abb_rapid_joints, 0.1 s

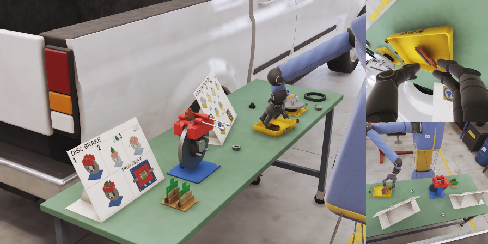R joints 116 60 -137 113 -76 -37 73, 733 -620 78, 36 -55 -75, 43 82 -39, 33, tips 0 -27 177, 15 32 178, -15 25 178. Torso joints 646. Base. Camera -343 1772 1125, 52 -76 -38, -82 -57 0
MoveAbsJ [116.1,59.5,-136.6,113.0,-76.1,-36.8,73.1], vmax, fine, tool0;
g_MoveTo 33.0;
Set_thumb [0.0,-26.8,176.7];
Set_index [15.2,32.1,177.7];
Set_middle [-15.2,25.2,177.8];
Set_torso [646.0];
Set_base [0.0,0.0,0.0];

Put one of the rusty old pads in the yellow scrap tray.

MoveAbsJ [118.0,59.2,-135.7,115.8,-80.0,-35.5,76.4], vmax, fine, tool0;
g_MoveTo 30.1;
Set_thumb [0.0,-27.1,176.8];
Set_index [15.2,25.1,177.7];
Set_middle [-15.2,25.0,177.7];
Set_base [0.0,-0.1,0.0];
